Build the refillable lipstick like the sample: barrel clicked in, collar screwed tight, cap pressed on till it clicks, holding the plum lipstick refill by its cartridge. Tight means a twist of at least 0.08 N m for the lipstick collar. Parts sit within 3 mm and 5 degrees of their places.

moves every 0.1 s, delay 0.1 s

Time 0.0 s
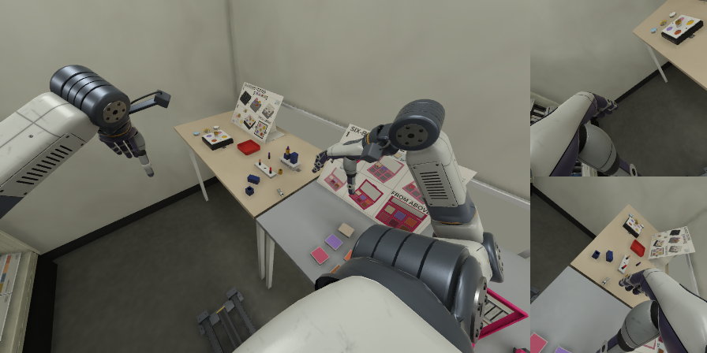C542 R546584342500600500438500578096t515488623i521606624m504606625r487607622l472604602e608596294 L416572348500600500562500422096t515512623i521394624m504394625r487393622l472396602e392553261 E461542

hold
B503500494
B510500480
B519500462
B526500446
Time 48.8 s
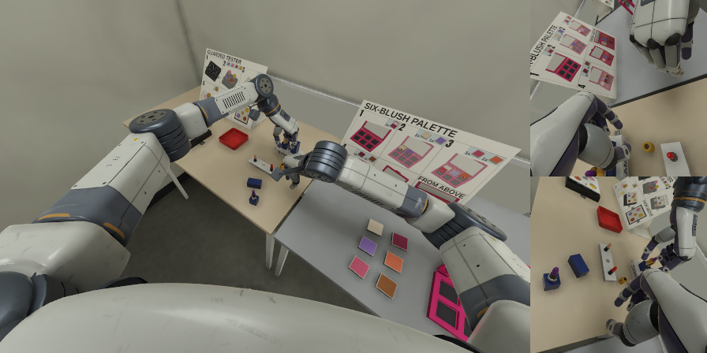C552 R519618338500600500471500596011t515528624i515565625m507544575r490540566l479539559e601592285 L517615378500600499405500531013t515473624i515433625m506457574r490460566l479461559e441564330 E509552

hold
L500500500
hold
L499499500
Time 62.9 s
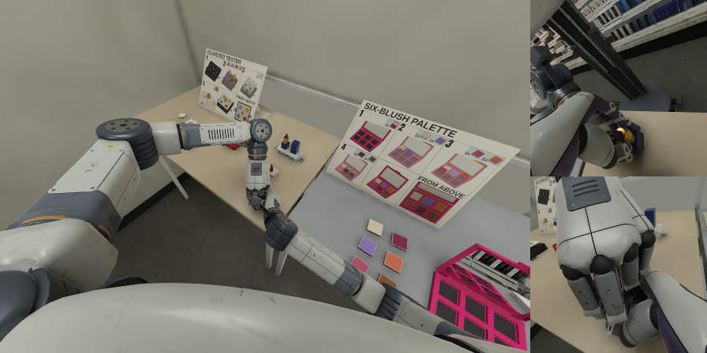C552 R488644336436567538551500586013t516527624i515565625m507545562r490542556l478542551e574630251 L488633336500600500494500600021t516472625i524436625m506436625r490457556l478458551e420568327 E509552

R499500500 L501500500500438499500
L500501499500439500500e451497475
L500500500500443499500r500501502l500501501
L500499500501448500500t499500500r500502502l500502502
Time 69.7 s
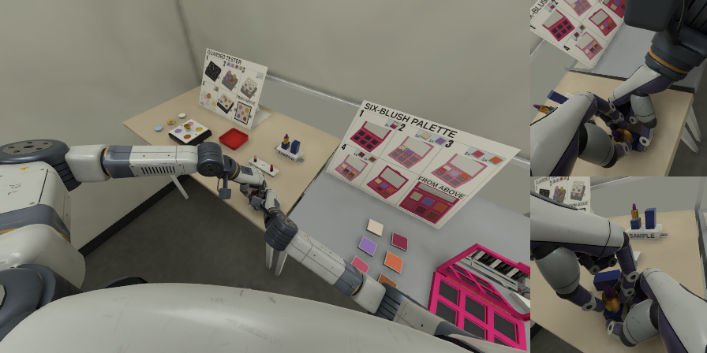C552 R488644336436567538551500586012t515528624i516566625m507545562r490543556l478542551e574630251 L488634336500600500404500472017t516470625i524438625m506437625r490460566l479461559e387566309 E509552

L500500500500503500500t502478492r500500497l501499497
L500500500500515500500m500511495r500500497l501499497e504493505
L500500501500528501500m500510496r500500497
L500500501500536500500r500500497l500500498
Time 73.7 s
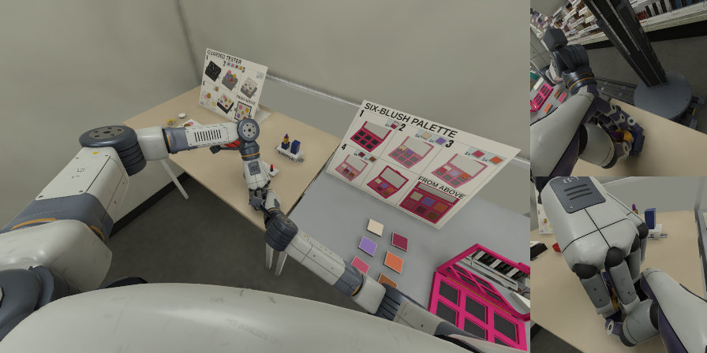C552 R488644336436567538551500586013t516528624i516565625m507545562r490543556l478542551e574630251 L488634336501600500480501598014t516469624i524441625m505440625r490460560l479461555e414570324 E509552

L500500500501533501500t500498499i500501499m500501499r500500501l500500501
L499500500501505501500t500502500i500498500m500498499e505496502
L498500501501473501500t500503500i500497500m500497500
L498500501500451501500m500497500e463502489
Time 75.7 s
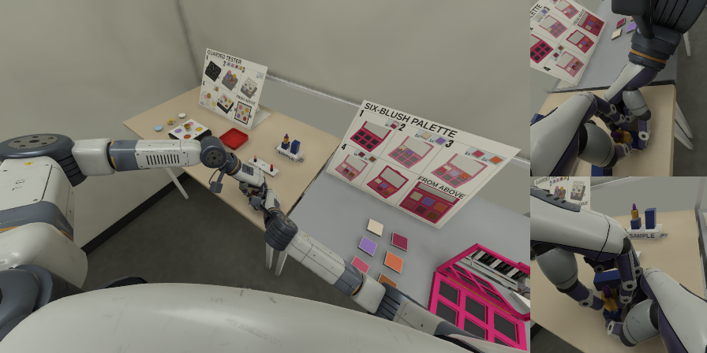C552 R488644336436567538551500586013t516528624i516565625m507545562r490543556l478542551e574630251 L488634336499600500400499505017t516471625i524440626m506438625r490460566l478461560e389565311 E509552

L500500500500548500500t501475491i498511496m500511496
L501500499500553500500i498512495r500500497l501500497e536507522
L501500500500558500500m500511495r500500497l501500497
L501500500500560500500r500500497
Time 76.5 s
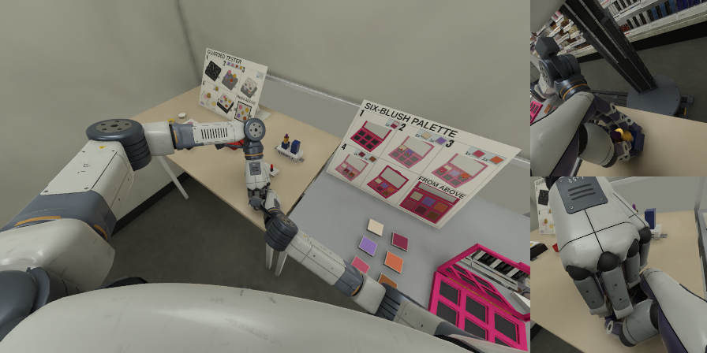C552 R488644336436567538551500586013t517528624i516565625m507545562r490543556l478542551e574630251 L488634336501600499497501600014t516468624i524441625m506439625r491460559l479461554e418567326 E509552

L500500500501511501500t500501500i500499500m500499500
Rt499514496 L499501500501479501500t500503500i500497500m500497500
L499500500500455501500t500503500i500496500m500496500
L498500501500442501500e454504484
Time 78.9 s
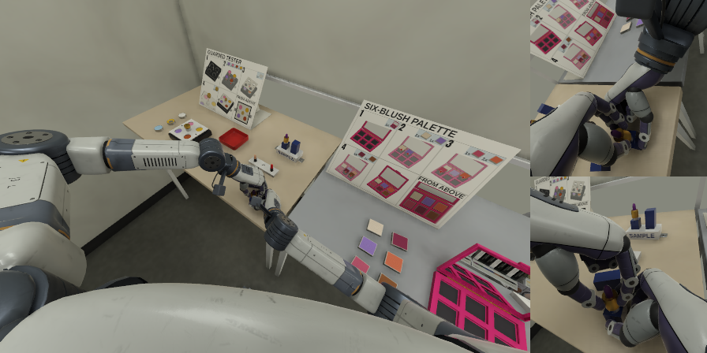C552 R488644336436567538551500586013t516528624i516565625m507545562r490543556l478542551e574630251 L488634336499600500400499494014t516468625i524440625m506438625r490460561l479460555e389563311 E509552

L500500500500545500500t501479492i498510496m499511495l500500498
L501500500500549500500t501477492i498511496m500512495r500499497l500499498e529506519
L501501499500554500500t501478492l500499498
L501500500500558500500r500499498e544505524
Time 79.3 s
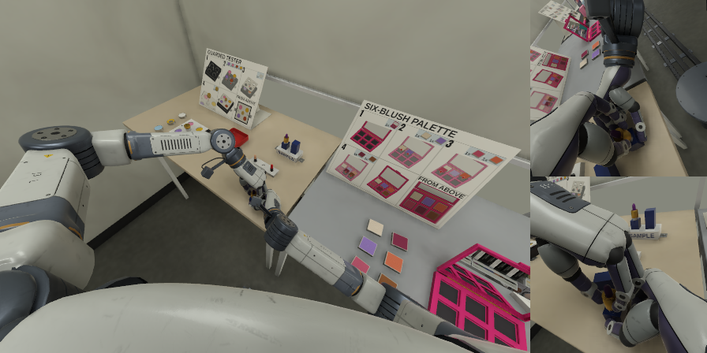C552 R488644336436567538551500586013t517528624i516565625m507545562r490543556l478542551e574630251 L488634336500600500415500552014t516467624i524440625m506438625r490459558l479459552e397564317 E509552

L501500500499560500500r500499499l500499499
L501500500499560501500e551499521
L501500500500560501500
L500500499501554501500t500485495i499507498m499507497r500499500e544494514
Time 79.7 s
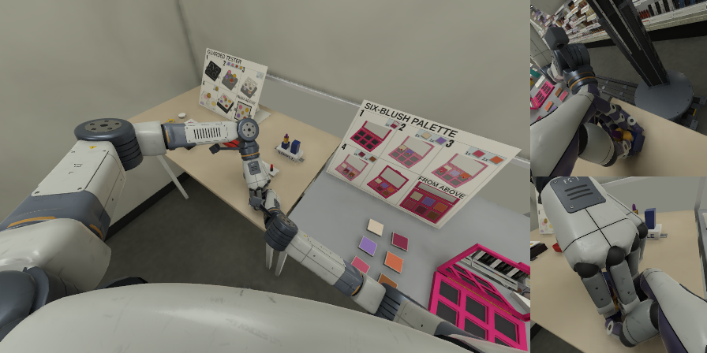C552 R488644336436567538551500586013t517528624i516565625m507545562r490543556l478542551e574630251 L488634336501600499478501598014t516468624i524440625m506438625r490458556l478458551e414566325 E509552

L500501499501534501500t500496499i500502499m500502499r499500500
L499501500500508501500t500501500i500498500m500498500r500501500
L499501500500476501500t500503500i500496500m501496500r500501500
L499501500500453501500t500503500i500496500m500496500e465502490
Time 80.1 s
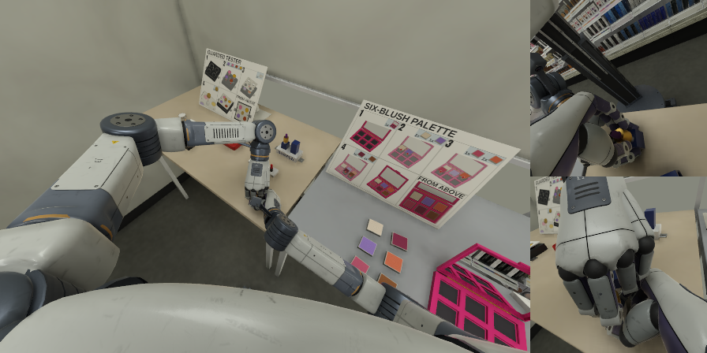C552 R488644336436567538551500586013t516527624i516565625m507545562r490543556l478542551e574630251 L488634336500600500513500599017t516470625i525438625m506436626r490459556l478458551e425565329 E509552

L498500500500442500500m500498500
L500500500501439500500
L502501500501439500500m499498500e450499477
L501501500500441500500
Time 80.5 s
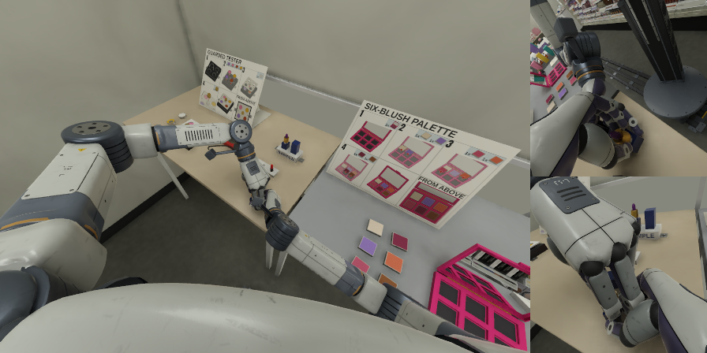C552 R488644336436566538551500586013t516528624i516565625m507545562r490543556l478542551e575630251 L488634336499600500440500580022t516472625i525435625m507435625r490459556l478458551e409566323 E509552

L499500500500445499500l500501501e460489478
L500500500501448499500e468482482
L501499501501454500500
L501500500500459500500
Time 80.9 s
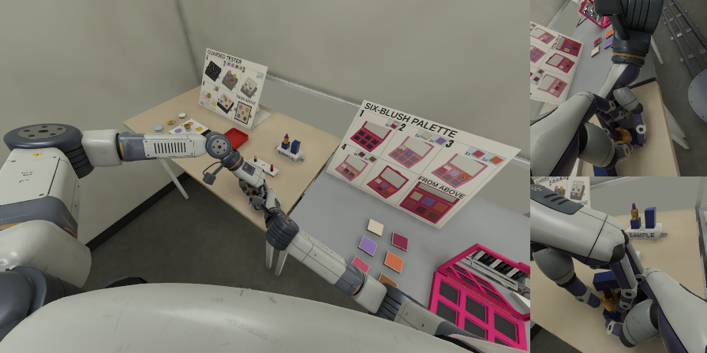C552 R488644336436566538551500586013t516528624i516565625m507545562r490543556l478542551e575630251 L488634336500600500402500519023t516472625i525435625m507434625r490459557l478459552e394562315 E509552

L501500499500463500500e488498491
Rt500514496 L501500500500469499500t499494500i499504501m500504501r500501510l501502508e489510490
L501499501500482499500i499504500m500504500
L499501501500499500500t499494500i499505500m500505500
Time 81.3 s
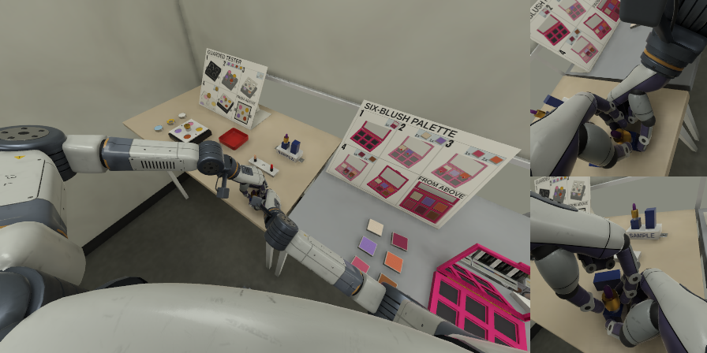C552 R488644336436567538551500586013t516528624i516565625m507545562r490543556l478542551e574630251 L488634336500600500403500474019t515470625i524437626m506436626r490460562l478461556e389560312 E509552

L500501501500518501500t500499499i500506499m500501499
L500501501500530501500t500495498i500501499m500502499
L500500501500536500500t500486495i499504498m500506497r500500498l500499498
L500500501500542500500t501477492i498507497m499509496r500500497l501500497e515520508
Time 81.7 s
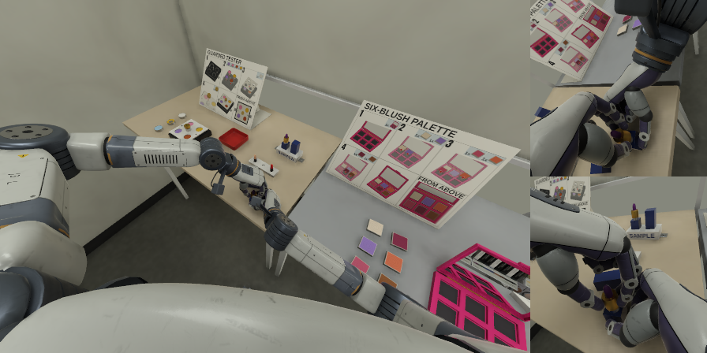C552 R488644336436567538551500586013t516528624i516565625m507545562r490543556l478542551e574630251 L488634336499600500400499492017t516470625i524440625m506437625r490460566l479461560e390560313 E509552

L500500500499548500500t501475491i498511496m499511495l501500497
L501500499499554500500t501477492r500500497l501500497
L502500499499558500500m500512495r500500497
L502500499500560500500t500478492r500500497l500500498e548503525
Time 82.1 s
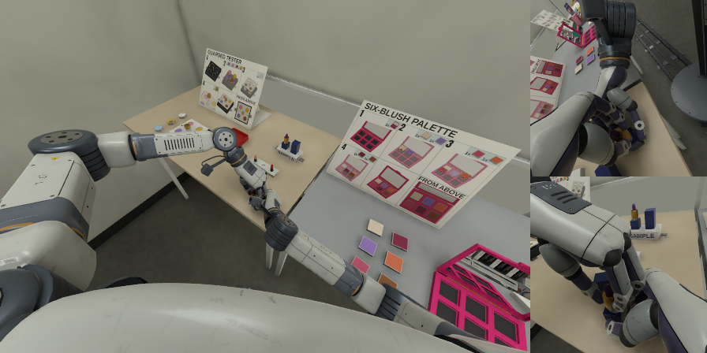C552 R488644336436567538551500586012t516528624i516566625m507545562r490543556l478542551e574630251 L488634336500600500420500559013t516467624i524440625m506437625r490460563l479461556e398567317 E509552

L501500500500561500500i498510497r500500497l500500498
L501500500500561501500e552495521
L500500499500560501500t500480493i498509497m500510496r500500498l500500498e550492518
L501500499500545501500t500491497i499504498m500505498r500500499l501500500
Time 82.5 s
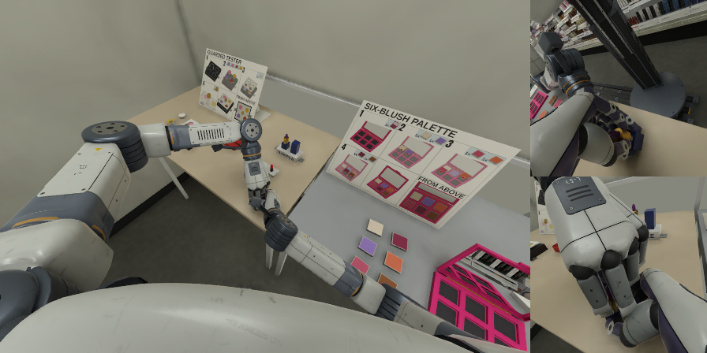C552 R488644336436567539551499586012t516528624i516566625m507545562r490543556l478542551e574630251 L488634336501600500488500599013t516467624i524440625m506437625r490460559l479461554e416568325 E509552

L500500499500523501500t500501500i500499500m500499500r500500501l500500501
L499500500500491502500t500502500i500497500m500497500e497497500
L499500500500463501500t500502500i500496500m500496500
L499501500500445501500
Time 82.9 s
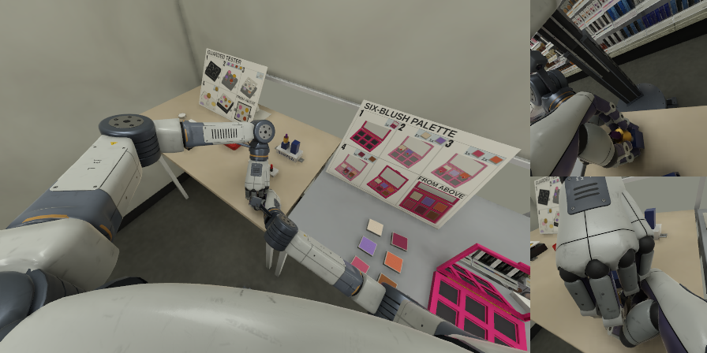C552 R488644336436567538551500586013t516528624i516565625m507545562r490543556l478542551e574630251 L488634336501600500513500599018t517470625i524439625m506436625r491460560l479461554e424565328 E509552

L499501500500440500500m500499500e451503482
L501500499500439499500
L502500500500439499500i500501500e452495477
L501501500500442500500m499500500
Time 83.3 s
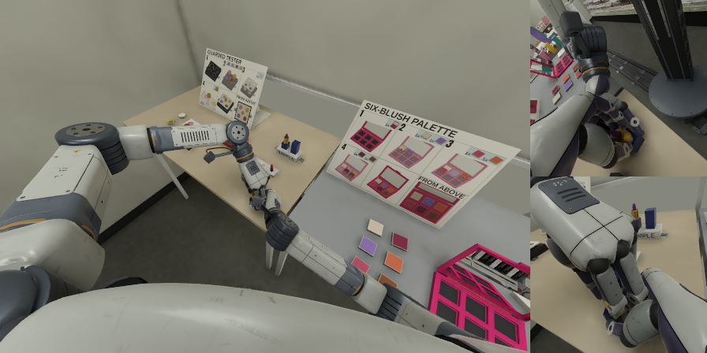C552 R488644336435566538551500586012t515528624i516566625m507545562r490543556l478542551e575630251 L488634336500600500440500580021t517470624i524436625m506434625r491460560l479461554e407566322 E509552

L500500500501447500500
L501500500501451500500
L501500501501456500500e481486488
L501501500500459500500e486494490
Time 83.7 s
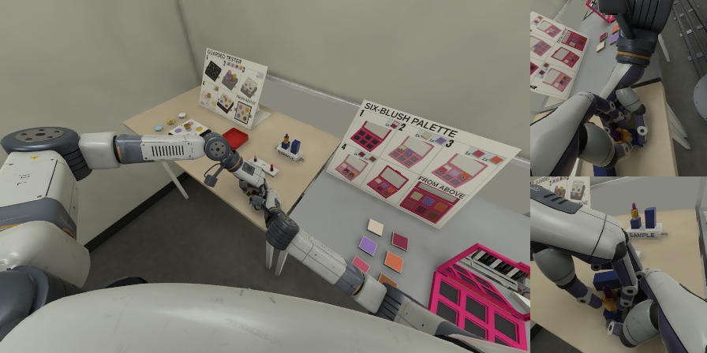C552 R488644336435566538551500586012t515528624i516566625m507545562r490543556l478542551e575630251 L488634336500600500401499512020t516471624i524437625m506435625r491460560l479461554e392563314 E509552

L500500500500464499500t499495500i500503501m501504500r499500506l500500505e488509488
L500500500500476499500
L499499501500493500500t499500500i500504500m501505500
L500500500500513501500t500495499i499502499m500502499r500499501
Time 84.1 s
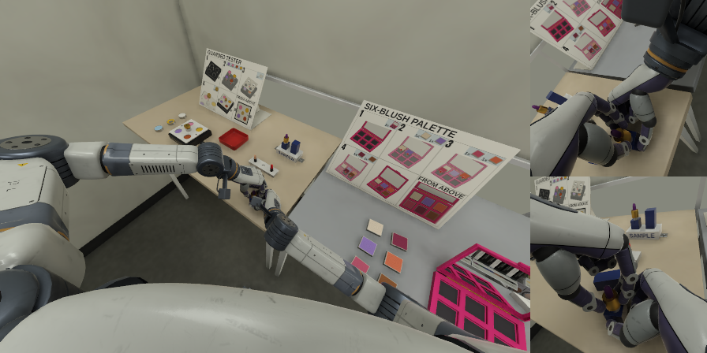C552 R488644336436567538551500586012t515528624i516566625m507545562r490543556l478542551e574630251 L488634336500600500404500472017t516469625i524438626m506437626r490460565l478461559e388564310 E509552

L500501501500528501500t501486495i499505498m499506497r500499498l501500499
L500501501500536500500t502477492i498508497m499509496r500500497l501500497e512495511
L500500501500540500500t502476491i498511496m499510495r500500497
L501500500500544500500t501478492r500500497l501500497e522503516
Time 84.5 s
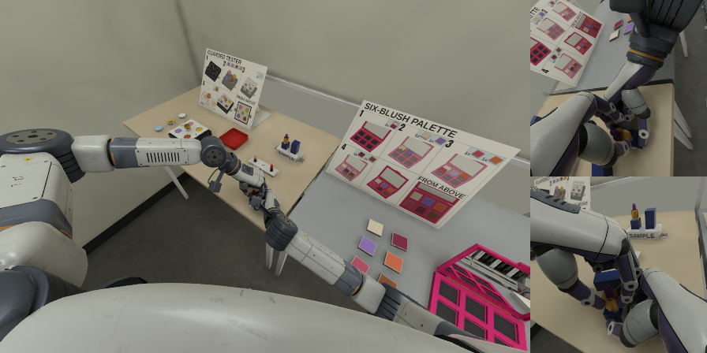C552 R488644336436567538551500586012t516528624i516566625m507545562r490543556l478542551e574630251 L488634336500600500400500508014t516467624i524439625m506438625r490460564l479461557e390563312 E509552

L501500500499549500500m500511495r500500497
L501500499499555500500m501510496l501499498
L501500499500559500500r500499497l500500498e545505524
L501500500500561500500
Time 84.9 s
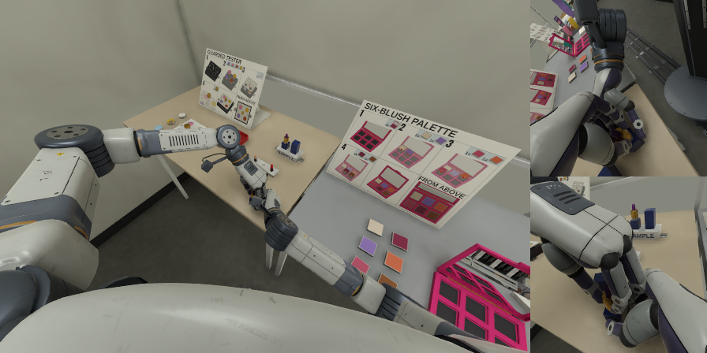C552 R488644336436567538551500586012t516528624i516565625m507545562r490543556l478542551e574630251 L488634336500600500427500569014t517467624i524439625m506438625r490460561l479460555e400565319 E509552

L501499500500561501500t500478492r500499497l500500498
L501500499500560501500e551497518
Rt501513497 L500500499500553501500t499487496i499507498m500506497
L500500499501533501500t500498500i500501500m500501500r500500501l500500501
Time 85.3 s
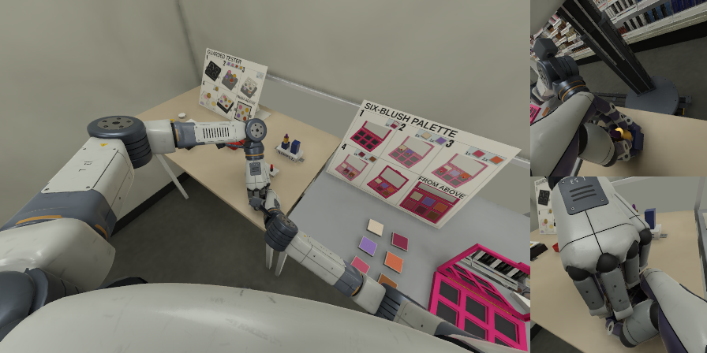C552 R488644336436567539551499586012t516528624i516565625m507545562r490543556l478542551e574630251 L488634336501600500490501599014t517467624i524439625m506438625r490459558l479460553e419566327 E509552

L499500500501505501500t500502500i500498500m500498500
L499501500501473501500t500503500i500496500m500496500e481501495
L498501500500451501500
L499500500500441500500m500499500e453503484
